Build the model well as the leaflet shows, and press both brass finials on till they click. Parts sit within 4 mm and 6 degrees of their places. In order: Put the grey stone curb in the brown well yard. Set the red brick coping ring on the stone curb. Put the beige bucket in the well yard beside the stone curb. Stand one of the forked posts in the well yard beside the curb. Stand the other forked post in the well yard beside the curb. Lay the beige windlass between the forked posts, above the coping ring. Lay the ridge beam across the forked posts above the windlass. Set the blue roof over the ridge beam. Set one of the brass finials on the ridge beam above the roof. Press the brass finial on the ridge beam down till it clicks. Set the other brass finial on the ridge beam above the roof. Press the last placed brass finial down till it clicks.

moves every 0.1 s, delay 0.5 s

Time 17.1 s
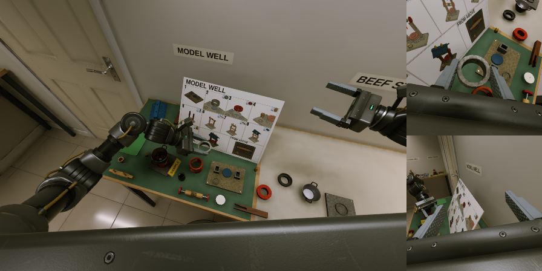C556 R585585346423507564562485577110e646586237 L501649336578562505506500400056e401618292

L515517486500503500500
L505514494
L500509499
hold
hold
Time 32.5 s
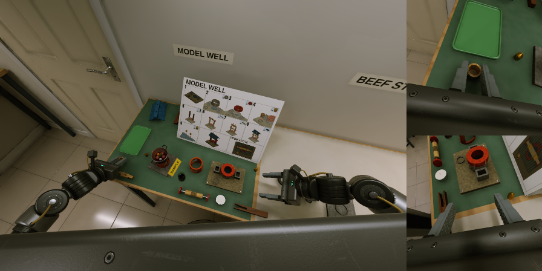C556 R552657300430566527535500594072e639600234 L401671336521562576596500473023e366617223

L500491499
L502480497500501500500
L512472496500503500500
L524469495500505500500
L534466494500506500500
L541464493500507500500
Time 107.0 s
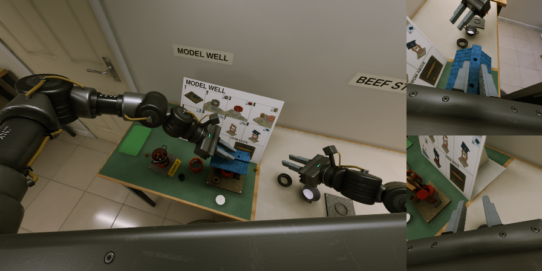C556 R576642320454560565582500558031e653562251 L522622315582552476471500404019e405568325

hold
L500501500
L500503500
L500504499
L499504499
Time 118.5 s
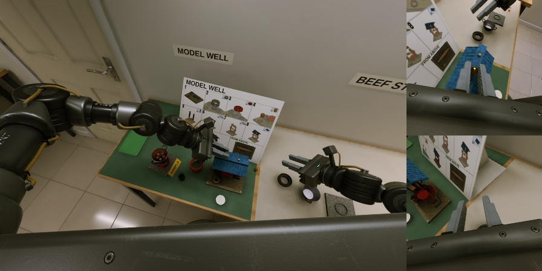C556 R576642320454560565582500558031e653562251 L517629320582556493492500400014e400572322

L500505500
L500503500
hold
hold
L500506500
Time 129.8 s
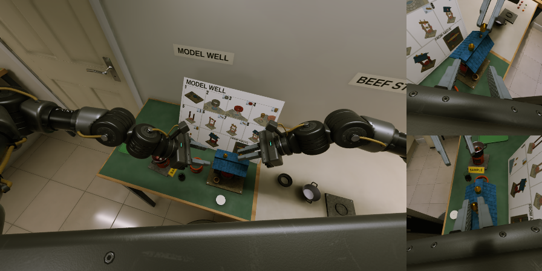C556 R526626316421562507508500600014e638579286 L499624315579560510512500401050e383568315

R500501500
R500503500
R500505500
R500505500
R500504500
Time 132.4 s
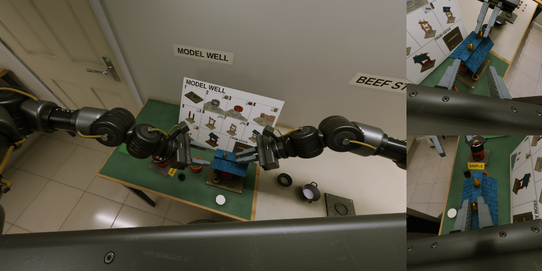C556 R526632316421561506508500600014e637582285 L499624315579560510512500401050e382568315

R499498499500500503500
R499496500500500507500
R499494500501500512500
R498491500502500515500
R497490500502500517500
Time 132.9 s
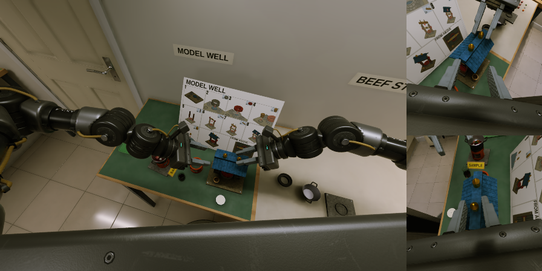C556 R526633316422562506508500600028e636582285 L499624315579560510512500401050e382568315

R498490500501500518500
R499492500501500517500
R500493500501500516500
R500495500501500513500
R500497500501500509500
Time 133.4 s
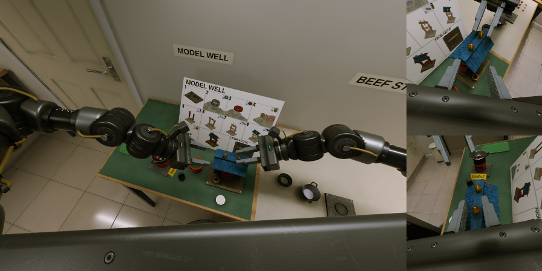C556 R525629316412547507508500600028e638584280 L499624315579560510512500401050e382568315

R500499500
hold
hold
R500500500500500501472
hold
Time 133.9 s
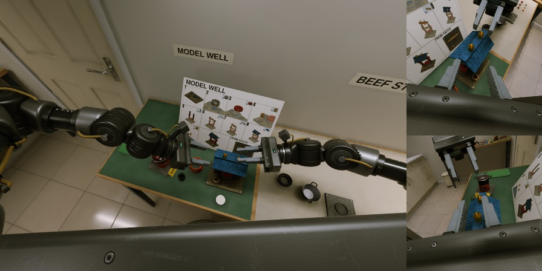C556 R525626316403522508508500600028e640587273 L499624315579560510512500401050e382568315

hold
hold
hold
hold
R500503499
R499507499
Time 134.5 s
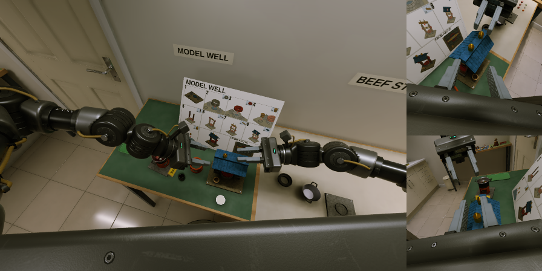C556 R525626317402519508508500600016e639588273 L499624315579560510512500401050e382568315

R499510500
R500511500
R500512500
R501516500
R501517500
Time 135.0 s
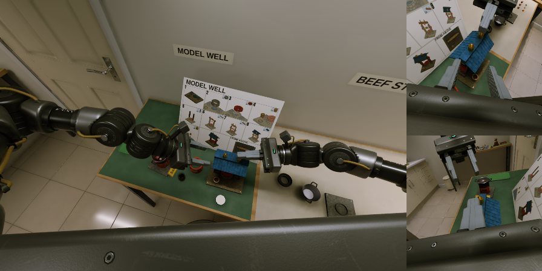C556 R525627316402519508508500600000e639589272 L499624315579560510512500401050e382568315

hold
R502513500
R502506501
R502499501
R501493500
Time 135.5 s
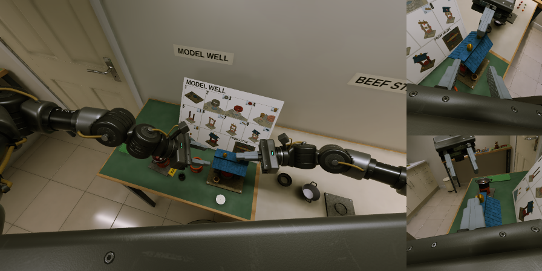C555 R525629317402516508507498600000e638591274 L499624315579560510512500401050e383568316

R501491500
R500493499
R500497499500500499500
hold
hold
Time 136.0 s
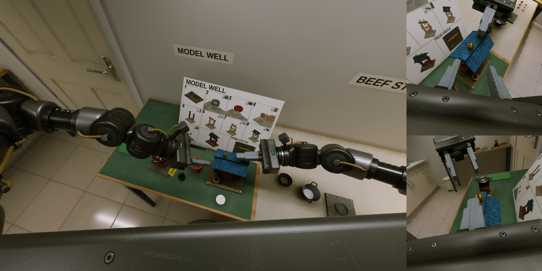C556 R525628316402518508508500600000e639590272 L499624315579560510512500401050e382568315

R507494500
R516487498
R528484493
R538484489500500500540
R546483487500500500540
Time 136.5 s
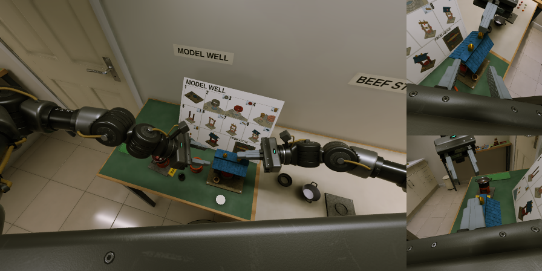C556 R525626316402519508508500600000e640588272 L499624315579560510512500401050e382568315

R548483486500500500540
R547484486500500501540
R545484487500500501540
R536487490500500500537
R525492493
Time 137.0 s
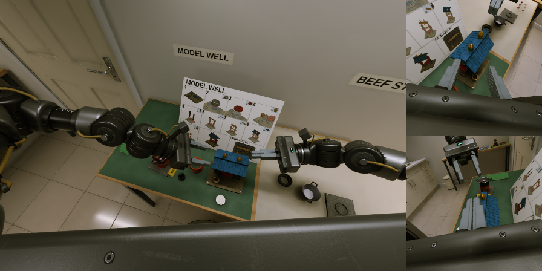C556 R538619313402520508508500600007e646579266 L499624315579560510512500401050e382568315

R512496496
hold
R500500500
hold
L499499499500500500530
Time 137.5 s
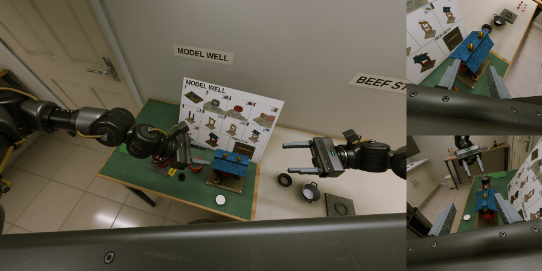C556 R560611307402520508508500600079e653557254 L499624315579560510512500401050e382568315

L492494498
L484489498
L476483497
L472480496
L474481497
L482487498
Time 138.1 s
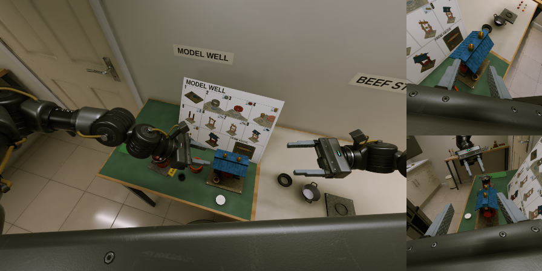C556 R562611306402519508508500600080e654554252 L499624315579560510512500401050e382568315

L491493499
hold
L500500500
hold
hold
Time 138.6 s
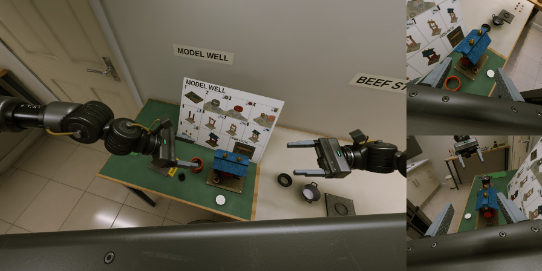C556 R562611306402519508508500600080e654554252 L487616314579560510512500401080e371560309

hold
hold
hold
hold
hold
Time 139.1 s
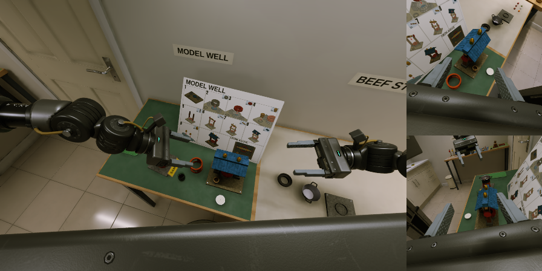C556 R562611306402519508508500600080e654554252 L485614313579560510512500401080e368559307

hold
hold
hold
hold
hold
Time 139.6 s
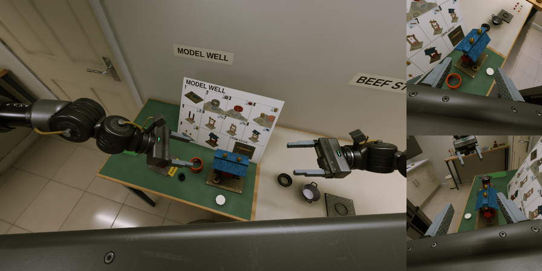C556 R562611306402519508508500600080e654554252 L485614313579560510512500401080e368559307

hold
hold
hold
hold
hold
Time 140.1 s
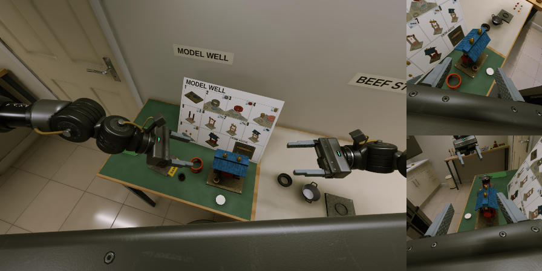C556 R562611306402519508508500600080e654554252 L485614313579560510512500401080e368559307

done
